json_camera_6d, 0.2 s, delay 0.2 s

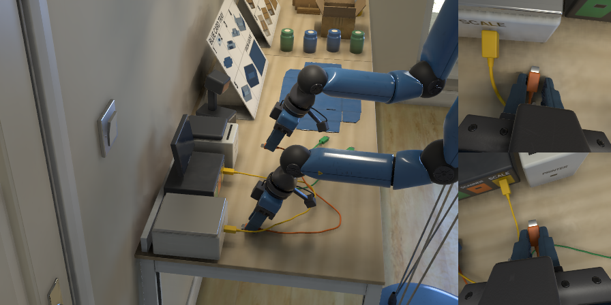R 114 -24 1760, -41 69 59, 24 -54 81, 16. L 61 174 1631, -41 69 59, 26 -54 80, 26. Base. Camera 1069, 0 -83 -55
{"right": {"position": [0.114, -0.024, 1.760], "rotation": [-0.878, -0.477, -0.053, 0.244, -0.539, 0.807], "gripper": 0.016}, "left": {"position": [0.061, 0.174, 1.631], "rotation": [-0.875, -0.482, -0.045, 0.255, -0.538, 0.803], "gripper": 0.026}, "base": [0.000, 0.000, 0.000]}

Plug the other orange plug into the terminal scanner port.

{"right": {"position": [0.115, -0.025, 1.760], "rotation": [-0.878, -0.476, -0.053, 0.243, -0.538, 0.807], "gripper": 0.000}, "left": {"position": [0.062, 0.177, 1.633], "rotation": [-0.874, -0.484, -0.045, 0.256, -0.538, 0.803], "gripper": 0.000}, "base": [0.000, 0.000, 0.000]}
